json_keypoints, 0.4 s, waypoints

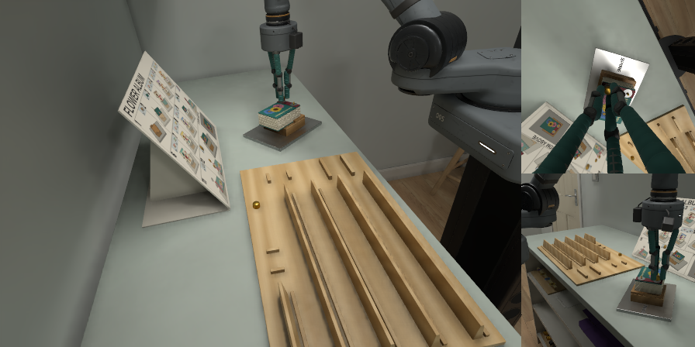R 419 -376 100, 0 0 -100, -100 -8 0, 14. Camera 606 514 461, -9 -81 -58, -98 17 -9
{"arm": {"points": [418.7, -375.6, 219.8, 436.0, -374.7, 99.8, 401.8, -377.4, 99.8]}}

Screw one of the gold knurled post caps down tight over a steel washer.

{"arm": {"points": [418.9, -375.4, 218.8, 427.0, -381.9, 98.8, 410.8, -370.2, 98.8]}}
